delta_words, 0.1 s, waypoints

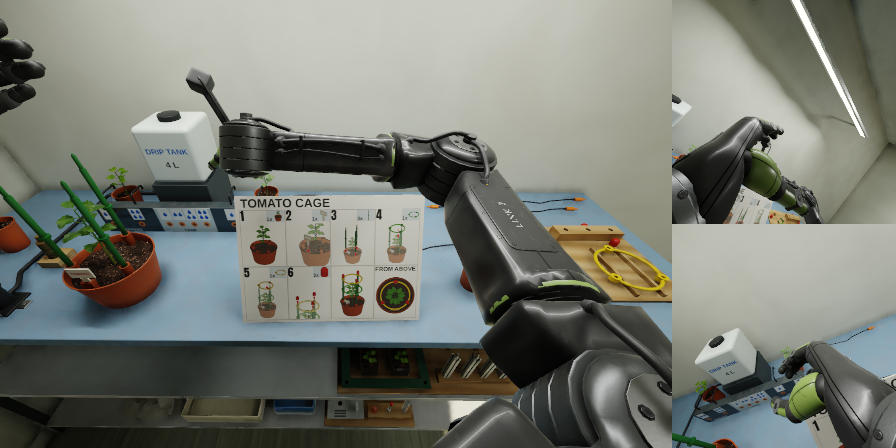R -226 253 503, -76 54 36, 44 4 89, 36, tips 12 22 124, 21 72 126, 4 73 126, -10 40 67, -21 39 60. L -253 45 203, 98 -7 19, 20 34 -92, 96, tips 15 12 123, 21 -106 124, 4 -106 125, -13 -107 122, -28 -104 102. Base. Head -30 40. Camera 1424, 0 64 77, 100 0 0

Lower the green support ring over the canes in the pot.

R right 77 away 23 tipnear 4 cw 9 tipright 1 open 1t500500500i500500500m500501500r500500500l500500500 L right 0 tipaway 0 B500500500 E502498
